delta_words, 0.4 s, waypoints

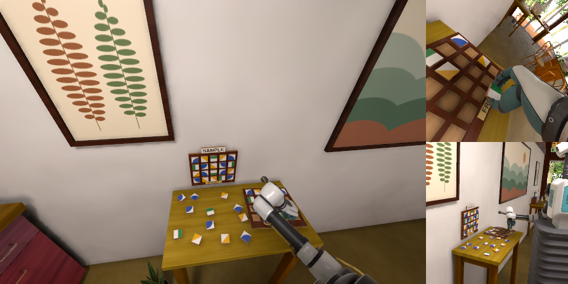R 336 666 410, 0 100 0, 99 0 12, 33, tips 15 23 124, 24 71 125, 6 71 125, -10 42 57, -22 41 52. Base. Camera 730, 0 51 86, 100 0 0

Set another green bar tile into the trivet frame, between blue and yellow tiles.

R right 59 away 86 cw 3 close 15t501513497i498493498m500493498r500502499l500501499
